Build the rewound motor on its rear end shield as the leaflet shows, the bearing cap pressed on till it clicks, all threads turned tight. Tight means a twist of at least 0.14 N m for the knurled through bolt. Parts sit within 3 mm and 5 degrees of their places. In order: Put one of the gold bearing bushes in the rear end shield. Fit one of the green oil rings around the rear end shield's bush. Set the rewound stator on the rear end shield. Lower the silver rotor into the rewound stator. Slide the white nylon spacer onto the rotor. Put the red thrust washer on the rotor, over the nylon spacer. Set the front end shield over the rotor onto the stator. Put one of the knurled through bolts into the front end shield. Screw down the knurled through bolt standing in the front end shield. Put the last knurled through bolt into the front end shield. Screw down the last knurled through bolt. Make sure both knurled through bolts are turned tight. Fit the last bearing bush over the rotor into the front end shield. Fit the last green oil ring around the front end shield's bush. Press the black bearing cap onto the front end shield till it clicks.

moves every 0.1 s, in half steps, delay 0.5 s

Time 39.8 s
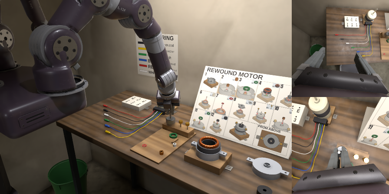C522 R528621500511586550598500479011e496512447 L411574538538587532565500424094e381461491

R508438485500504500500
R515444468500510500500
R530452441501516498500
R543458418501522498500
R549466405500526500500
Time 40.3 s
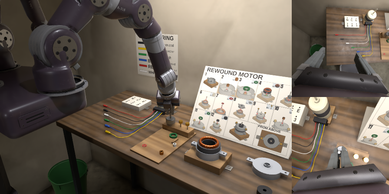C522 R528618500511586550598500478011e496507446 L411574538538587532565500424094e381461491

R552472402500528500500
R553476400500530500500
R553478400498530499500
R551482399498530499500
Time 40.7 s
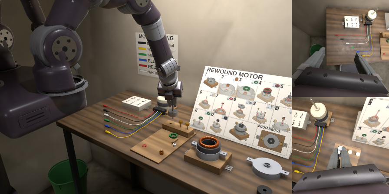C522 R532608490516586549595499470011e496498438 L411574538538587532565500424094e381461491

R551486399498530499500
R550492400500528500500
R548498409500526500500
R535508432498520499500
